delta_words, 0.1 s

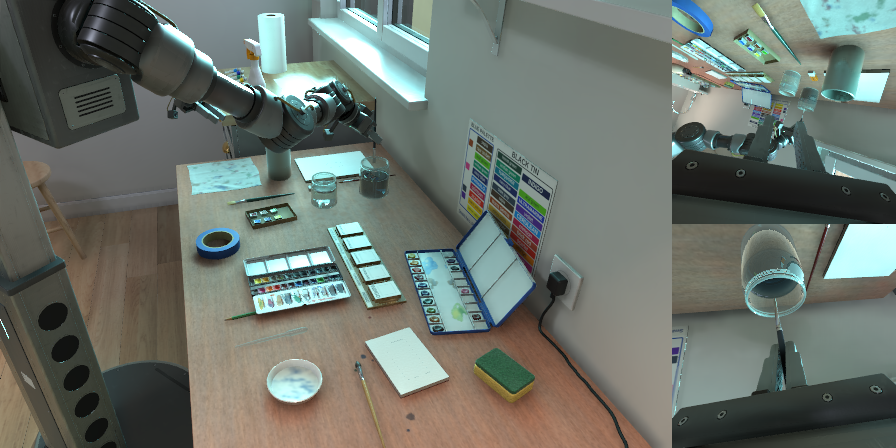R 115 604 1435, 61 71 36, -51 0 86, 6. L -357 564 1505, 79 47 -40, 41 9 91, 26. Base. Camera 786, 0 53 85, 100 0 0

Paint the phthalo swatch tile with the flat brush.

R right 6 up 24 near 37 tipnear 1 cw 4 tipleft 1 close 6 L right 0
